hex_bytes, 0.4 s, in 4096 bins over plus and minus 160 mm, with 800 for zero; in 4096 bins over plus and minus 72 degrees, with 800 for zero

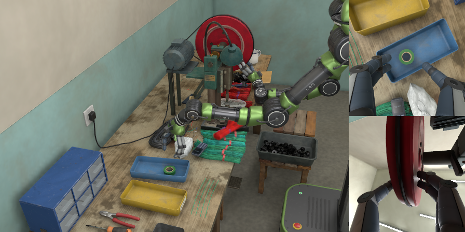R 337 819 1920, -50 -70 51, -52 -22 -82, 37, tips 0 -26 145, 12 28 146, -12 28 146. L -79 1000 1342, -28 92 -28, -71 0 70, 65, tips 0 42 145, 12 -40 147, -12 -41 147. Camera 1085, -3 52 85, 100 6 0

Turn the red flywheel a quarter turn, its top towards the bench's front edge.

7FE8098107F17FA804B4980069488380093885A80092C85180080080080080080079F800800800800800800800800800
